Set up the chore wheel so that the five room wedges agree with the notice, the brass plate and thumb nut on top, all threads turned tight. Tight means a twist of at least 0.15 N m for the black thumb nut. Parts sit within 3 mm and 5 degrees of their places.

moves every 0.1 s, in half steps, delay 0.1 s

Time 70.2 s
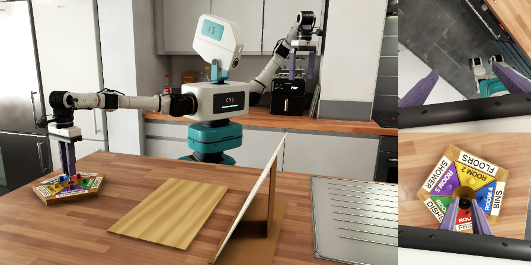C515 R380608510500600500417500556027e398553582 L617532614500600500419500441128e613498682

R503508499
R500510500
R500510500
R501512498
R500512500e498510499
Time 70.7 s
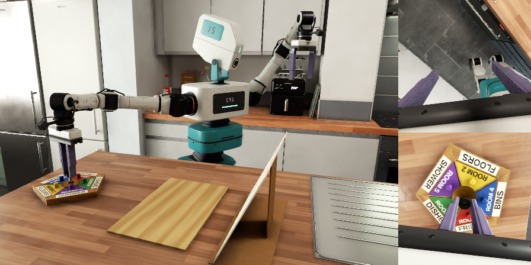C515 R380610510500600500417500556027e398553582 L617532614500600500419500441128e613498682

R500512500
R500510500
R500506500
hold
hold
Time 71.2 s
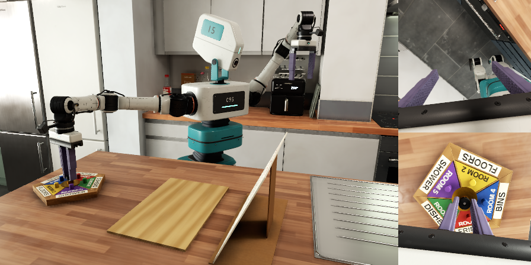C515 R380613509500600500417500556027e398554582 L617533614500600500419500441128e613498682

R500502500500548500500
R500502500500596500500
R500502500500614500500e500500500
R502504501500616500500
R502504501500616500500
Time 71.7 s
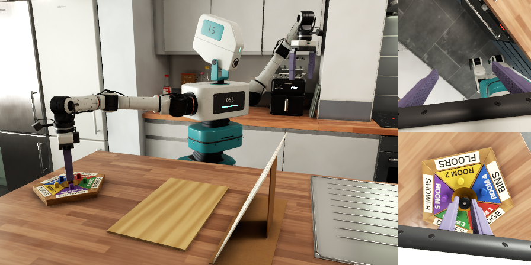C515 R380613509500600500470500595027e398554582 L617533614500600500419500441128e613498682

R502504501501614498500e501500503
R502504501501614498500
R502504501500616500500
R502504501500616500500e499504502
R502504501500616500500
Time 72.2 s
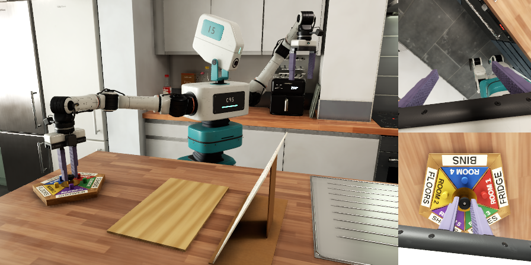C515 R380613510500600500570500572027e398553582 L617533614500600500419500441128e613498682

R503504499500616500500
R501504498500614500500
R501504498498614499500e499502502
R501504498498616499500
R502504501500616500500
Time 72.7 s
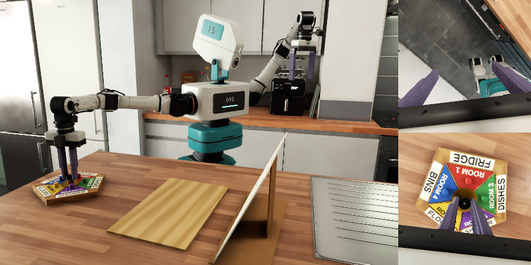C515 R380613510500600500596500473027e398553582 L617533614500600500419500441128e613498682

R503504499500614500500e500500500
R501504498500614500500
R501504498500616500500
R501504498500616500500e500502500
R501504498500616500500
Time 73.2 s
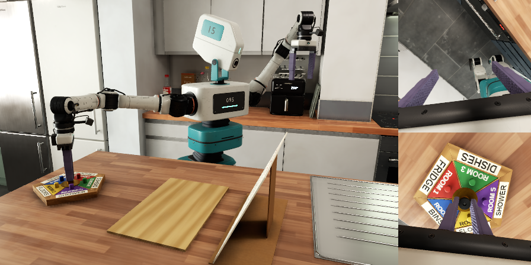C515 R380613509500600500522500402027e398552582 L617532614500600500419500441128e613498682

R501504498500614500500
R500504500500614500500
R500506500500616500500e500498500
R500506500500616500500
R501506498500616500500
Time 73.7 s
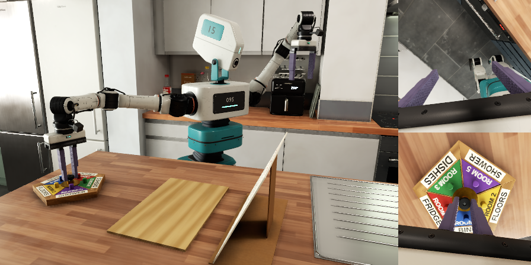C515 R380613509500600500424500435027e398551582 L617533614500600500419500441128e613498682

R501506498500608500500e500500500
R500506500500566500500
R500506500500524500500
hold
hold
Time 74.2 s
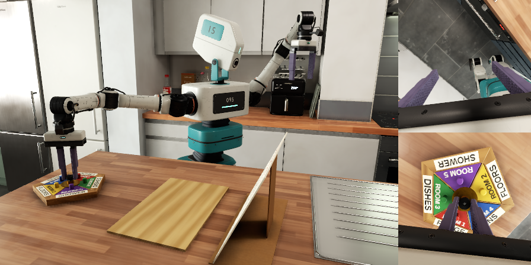C515 R380613509500600500400500491027e398551582 L617533614500600500419500441128e613498682

R500506500500500500511
hold
hold
hold
hold
hold
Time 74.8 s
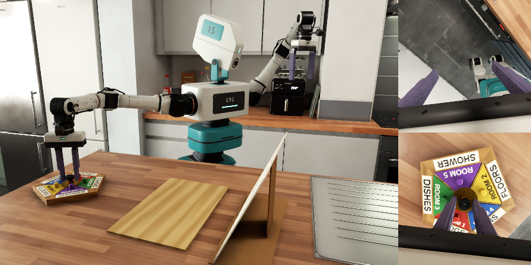C515 R380614509500600500400500491038e398551582 L617532614500600500419500441128e613498682

R500498500500452500500
R500498500500406500500
R500498500500390500500e499506497
R500498500500388500500
R500498500500386500500
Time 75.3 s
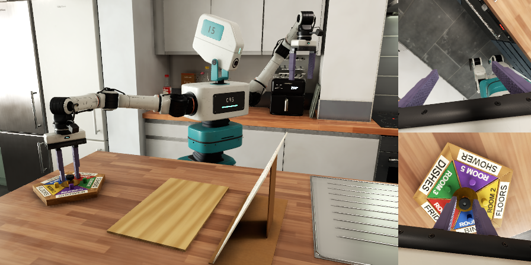C515 R380613510500600500427500432038e398551582 L617533614500600500419500441128e613498682

R500498500500386500500e500504504
R500498500500388500500
R501500498500388500500
R500500500500388500500e500502500
R500498500500386500500
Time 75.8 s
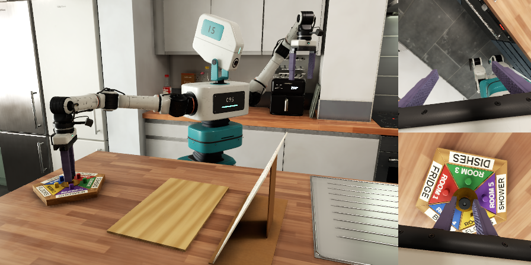C515 R380613509500600500524500403038e398552582 L617532614500600500419500441128e613498682

R500498500500386500500
R500500500500388500500e499506502
R500502500498388499500
R500502500500388500500
R499500502500388500500e499504497
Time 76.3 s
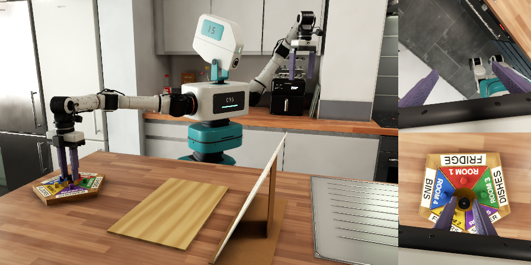C515 R380613509500600500597500474038e398553582 L617532614500600500419500441128e613498682

R500498500500388500500
R500500500500388500500
R500500500500386500500
R500500500500386500500e499506497
R500500500500388500500
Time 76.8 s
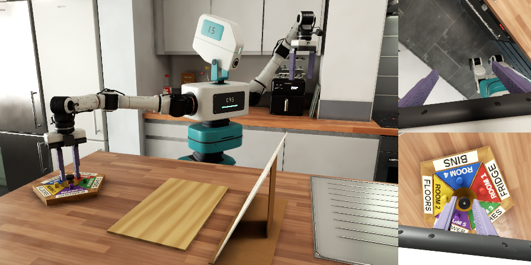C515 R380613510500600500569500572038e398553582 L617532614500600500419500441128e613498682

R501502498500388500500
R500500500500388500500
R500500500500388500500e499508497
R500500500500396500500
R500500500500434500500
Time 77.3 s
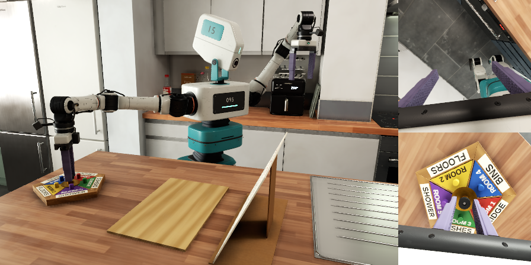C515 R380613509500600500472501596038e398554582 L617532614500600500419500441128e613498682

R499500502502476501500
R500500500
hold
R500500500500500500462
hold
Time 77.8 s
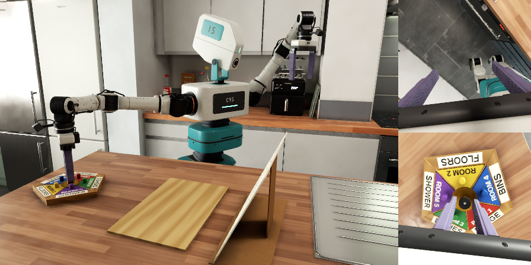C515 R380613509500600500454500589038e398554582 L617532614500600500419500441128e613498682

hold
hold
hold
hold
R500500500500548500500
R500500500500596500500
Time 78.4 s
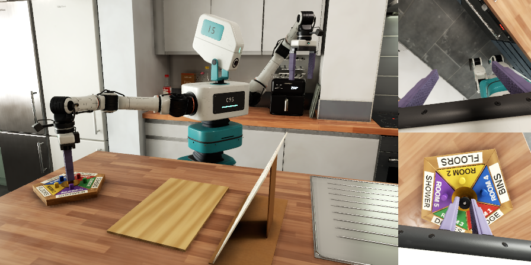C515 R380613510500600500457500590025e398554582 L617532614500600500419500441128e613498682

R500500500500612500500e500498500
R500500500500612500500
R500500500500612500500e500502500
R500500500500612500500
R499500502500614500500
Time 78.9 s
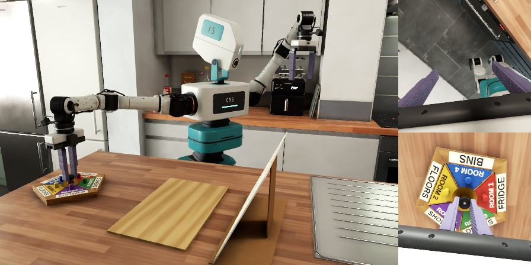C515 R380613509500600500557500582025e398553582 L617533614500600500419500441128e613498682

R499500502500614500500e499500502
R499500502500612500500
R499500502500612500500
R501502503500614500500e499498502
R501502503500614500500
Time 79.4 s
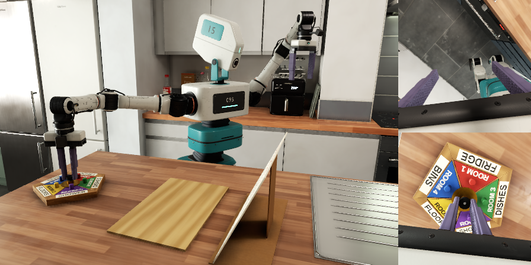C515 R380613509500600500599500490025e398553582 L617533614500600500419500441128e613498682

R502502501500612500500e499502502
R502502501500612500500
R502502501500612500500
R502502501501612498500e500500496
R502502501501612498500
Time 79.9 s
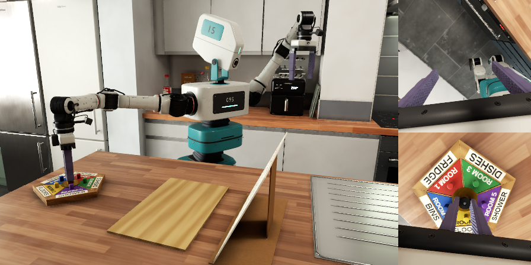C515 R380613509500600499539500408025e398552583 L617533614500600500419500441128e613498682

R502502501501614498500
R502502501501614498500e500500496
R502502501501612498500
R503502499500612500500
R503502499500612500500e500500500
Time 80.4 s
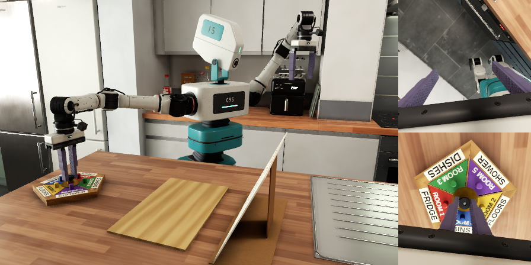C515 R380613510500600500439500421025e398552582 L617532614500600500419500441128e613498682

R503502499500612500500
R501502498500606500500
R501502498500566500500
hold
R501502498498504499500
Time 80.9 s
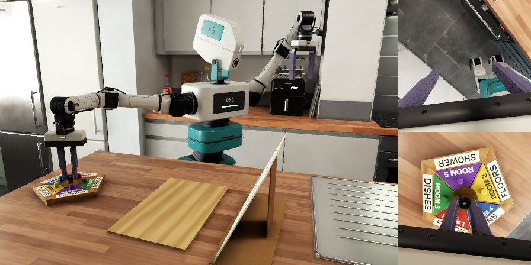C515 R380613510500600500400500491025e398551582 L617533614500600500419500441128e613498682

hold
hold
R501502498500498500513
hold
hold
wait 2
